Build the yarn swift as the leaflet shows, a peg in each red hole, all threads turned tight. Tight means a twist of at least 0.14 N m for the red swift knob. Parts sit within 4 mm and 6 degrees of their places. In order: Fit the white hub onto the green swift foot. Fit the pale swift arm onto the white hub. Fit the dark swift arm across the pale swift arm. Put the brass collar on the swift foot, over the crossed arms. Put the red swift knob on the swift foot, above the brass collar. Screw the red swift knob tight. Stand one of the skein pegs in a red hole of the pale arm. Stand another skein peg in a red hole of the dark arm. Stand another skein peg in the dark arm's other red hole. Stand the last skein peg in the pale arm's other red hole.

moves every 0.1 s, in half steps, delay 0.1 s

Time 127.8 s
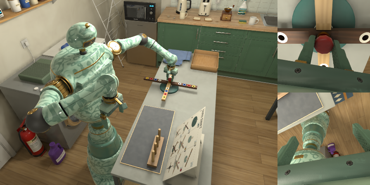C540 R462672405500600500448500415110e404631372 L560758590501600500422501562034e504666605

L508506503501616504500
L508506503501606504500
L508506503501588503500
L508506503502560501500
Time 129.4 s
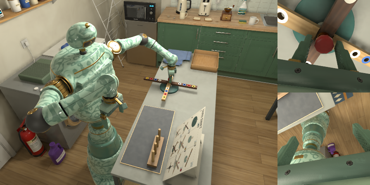C540 R462672405500600500448500415110e404631372 L560758590500600501498499600047e504667605

L508506503503390499500
L506506502503386499500
L506506502501386498500
L505506504501386498500
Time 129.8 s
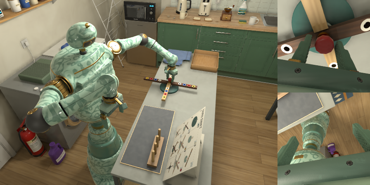C540 R462672405500600500448500415110e404631372 L560758590500600501429499570047e504667605

L505506504503384499500
L505506504503384499500
L506506502501384498500
L506506502501384498500
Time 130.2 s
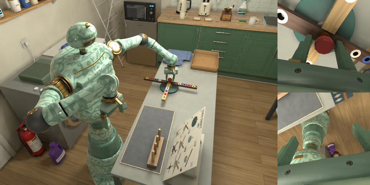C540 R462672405500600500448500415110e404631372 L560758590500600501400500495047e504667605

L506506502500384500500
L506504502502386501500
L506504502503386499500
L506506500503384499500
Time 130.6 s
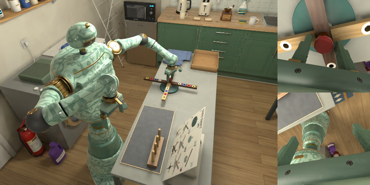C540 R462672405500600500448500415110e404631372 L560758590499600501435500424047e504667605

L508506503501384498500
L508506503501386498500
L508506503503386499500e492476512
L506506502503384499500
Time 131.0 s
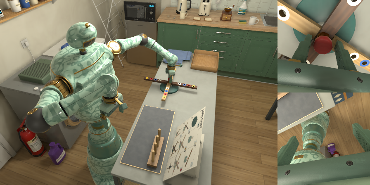C540 R462672405500600500448500415110e404631372 L560758590500600500512500401047e504667605

L506506502501384498500
L505506504501386498500
L507504505501386498500
L508506503503386499500
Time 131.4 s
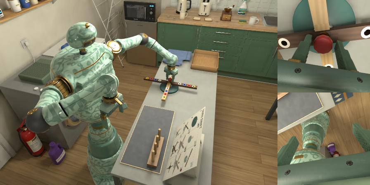C540 R462672405500600500448500415110e404631372 L560758589500600500582500442047e504666605

L508506503503396499500
L508506503501414498500
L507506505500440500500
L505506504500472500500
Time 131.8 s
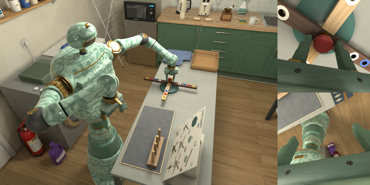C540 R462672405500600500448500415110e404631372 L560758589500600501600500507047e505666605

hold
hold
hold
L506506502499500502460
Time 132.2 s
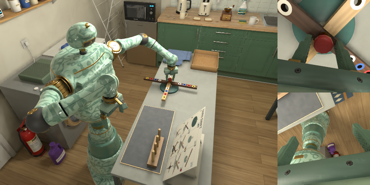C540 R462672405500600500448500415110e404631372 L560758590500600501599500514047e504666605

L508506503499500502460
L509506503500500500465
hold
L508506503500514500500
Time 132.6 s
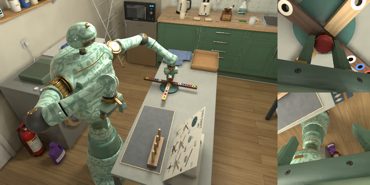C540 R462672405500600500448500415110e404631372 L560758589500600501599500514034e505666605

L508506503499538502500
L508506503499566502500
L508506503499590502500
L508506503499606504500
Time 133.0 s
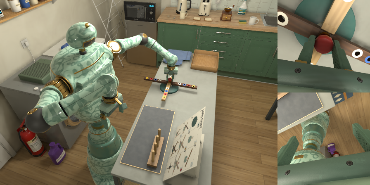C540 R462672405500600500448500415110e404631372 L560758589500600501598500481034e504666605

L508506503499610504500
L508506503499612504500
L508506503499612504500
L508506503501612504500
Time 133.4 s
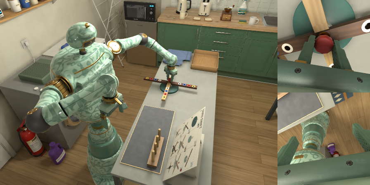C540 R462672405500600500448500415110e404631372 L560758590501600500557500418034e504666605

L508506501501612504500
L508506501499612504500
L508506501499612504500
L508506501499612502500
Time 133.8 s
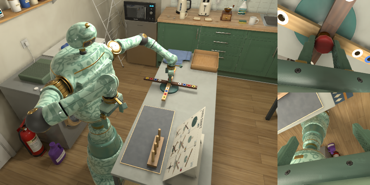C540 R462672405500600500448500415110e404631372 L559758590499600500481500402034e504667605

L508508501499612502500
L508508501497610503500
L508508501497610503500
L508508501497614503500e492478512
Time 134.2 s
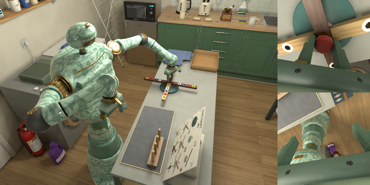C540 R462672405500600500448500415110e404631372 L560758590500600501417501444034e504667605

L506508500498612506500
L506508500498610506500
L506508500498612506500
L506508500498610506500
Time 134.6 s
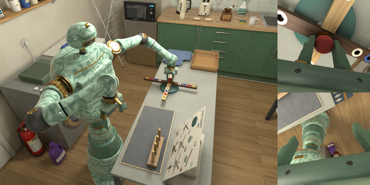C540 R462672405500600500448500415110e404631372 L560758590501600501401501511034e504666605

L506508500500610506500
L506508502500610506500
L506508502500612506500
L506508502501602504500
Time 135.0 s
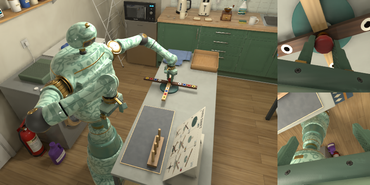C540 R462672405500600500448500415110e404631372 L560759590501600500437501578034e504667605

L506508502501584503500
L506508502501558503500
L506508502501528503500
hold
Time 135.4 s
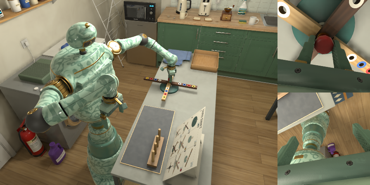C540 R462672405500600500448500415110e404631372 L560759590500600500493500600035e504667605

hold
L508508503500504500513
hold
hold
hold
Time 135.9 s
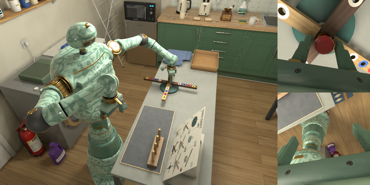C540 R462672405500600500448500415110e404631372 L560759590500600500495500600047e504667605

hold
hold
L507496505
L506484502
L504468495501496503500
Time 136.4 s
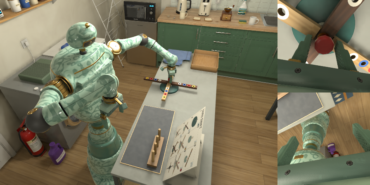C540 R462672405500600500448500415110e404631372 L560758590500600500495500600047e504667605

L498458480501488504500
L491460452500478506500
L482470426497468508500
L477480409497464508500
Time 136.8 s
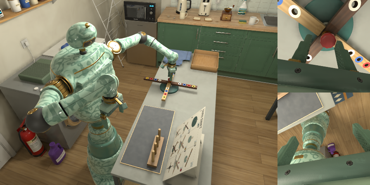C540 R462672405500600500448500415110e404631372 L558750585498600500487499599047e502663607

L477486405497462508500
L475490402497462509500
L475492404497462509500
L475494404497462509500e515496488
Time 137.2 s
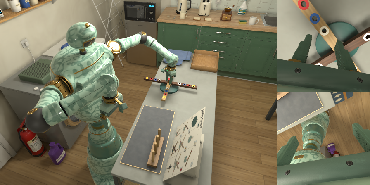C540 R462672405500600500448500415110e404631372 L552745565493600497462500592047e504664606

L475494402495462509500e519496483
L477494403495462507500e517504483
L475496402495462507500
L475496402494464506500
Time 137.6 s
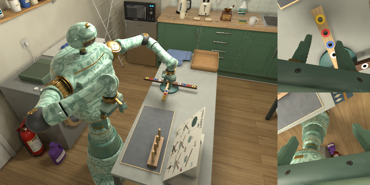C540 R462672405500600500448500415110e404630372 L545743545489599492438499579047e508665601

L477496403492464506500
L478496401492462506500
L477498403494462506500
L478498401492462504500
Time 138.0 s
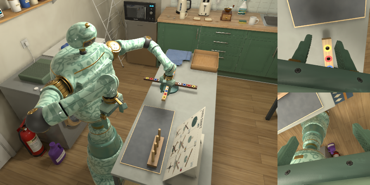C540 R462672405500600500448500415110e404630372 L539741525488598484420500560047e513669595

L478498401492462504500
L477498403492464504500e530508451
L478498401490464503500e530510445
L480498402491462501500
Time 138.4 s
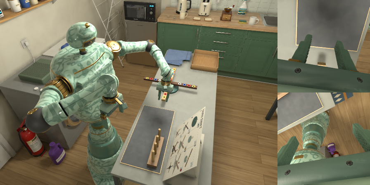C540 R462672405500600500448500415110e404631372 L533739504490597476407499536047e518672586

L478498401491462501500
L479500403491462501500
L479502403492462499500
L480502402492462499500
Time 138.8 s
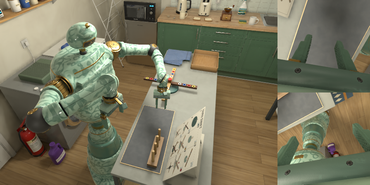C540 R462672405500600500448500415110e404631372 L527738484496595468401500510047e523676574

L479504403492464499500
L480506406490464499500
L482510413491466497500
L484514426492470497500
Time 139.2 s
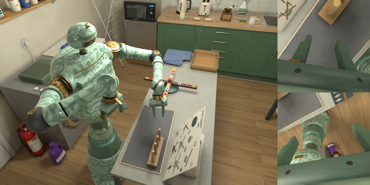C540 R462672405500600500448500415110e404631372 L522738464506593463401500484047e526680558

L488516443494476498500
L496518464496484499500
L500518483498490499500
L502514494
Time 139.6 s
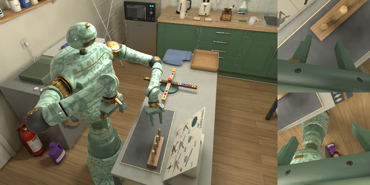C540 R462672405500600500448500415110e404631372 L518740451514591461406500467047e525684546

hold
hold
hold
L507512498500500500493
L510520495
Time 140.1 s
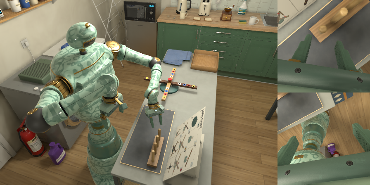C540 R462672405500600500448500415110e404631372 L518742450515591461406500465047e525685545

L514536490
L517548483
L519560477
L518566474
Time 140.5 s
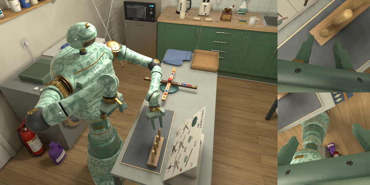C540 R462672405500600500448500415110e404631372 L520747448515591461406500465040e523688543

L514560478
L510550482
L508534488
L507524492
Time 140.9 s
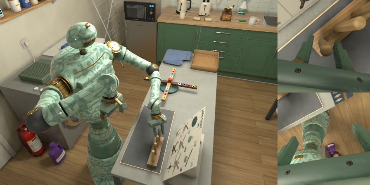C540 R462672405500600500448500415110e404631372 L523759443515591461406500465040e520694537

hold
hold
hold
hold
L504502501
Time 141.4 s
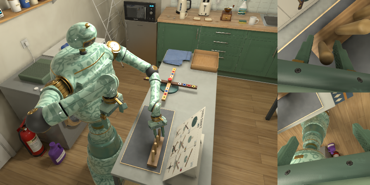C540 R462672405500600500448500415110e404631372 L523761442515591461406500465040e519695536

L506500502498498499500
hold
hold
hold
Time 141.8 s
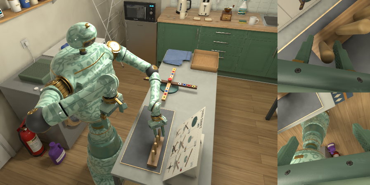C540 R462672405500600500448500415110e404631372 L523761442516590460407500464040e519695537

L503504499499500502460
hold
hold
hold
hold
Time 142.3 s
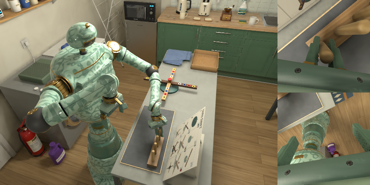C540 R462672405500600500448500415110e404631372 L523761442515590460407500464017e519695537

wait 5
L502500501
L502494501
L504482499
L505472504
L509460522502496501500
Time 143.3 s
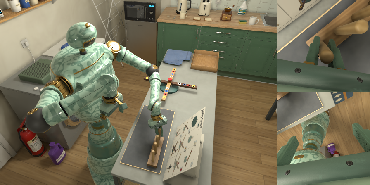C540 R462672405500600500448500415110e404631372 L523759442515590460407500464017e520694537

L516454546502488501500
L525462574500482500500e517470553
L532472596500478500500
L534482608500478500500
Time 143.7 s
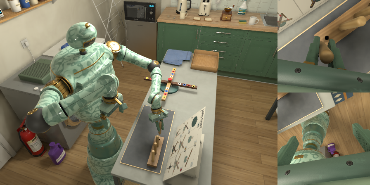C540 R462672405500600500448500415110e404631372 L525749451518590461410500457017e523689546

L535486612501476503500
L533488611501476503500
L533490611502476501500
L533492609500476500500
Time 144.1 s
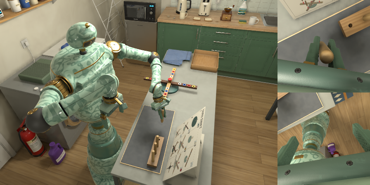C540 R462672405500600500448500415110e404631372 L532745473524590465418500443017e523684566

L533492609499476502500
L535492612501476503500
L534494614502476501500
L532494613500476500500
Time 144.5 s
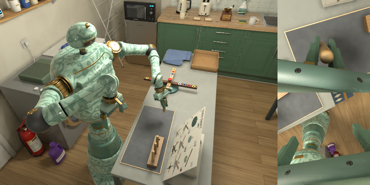C540 R462672405500600500448500415110e404631372 L538742495530590469429499430017e518677584

L533494611500478500500
L535494612502478501500
L533496611502476501500
L533496611500476500500
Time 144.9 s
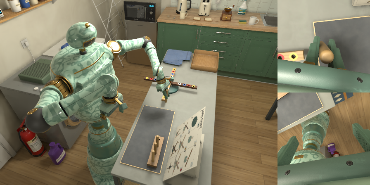C540 R462672405500600500448500415110e404631372 L545740518535590475441500419017e509669600

L531494611499476502500
L532496613501476503500
L532496613502476501500
L533498611502478501500
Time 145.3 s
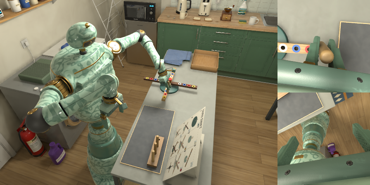C540 R462672405500600500448500415110e404631372 L551738541538591481456499410017e499660610

L531498611500478500500
L532496613500476500500e455466526
L530498613500476500500e458472521
L532500613500476500500e462474518
